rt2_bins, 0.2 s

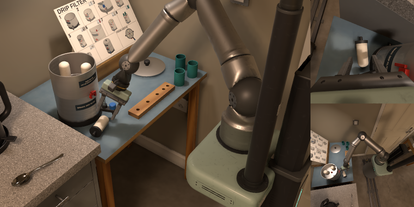R 573 79 860, 23 43 -87, 89 27 37, 56. Base. Camera -284 891 1809, 48 -63 -61, -80 -60 -1

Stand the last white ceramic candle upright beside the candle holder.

0 129 130 124 128 128 128 125 128 128 128
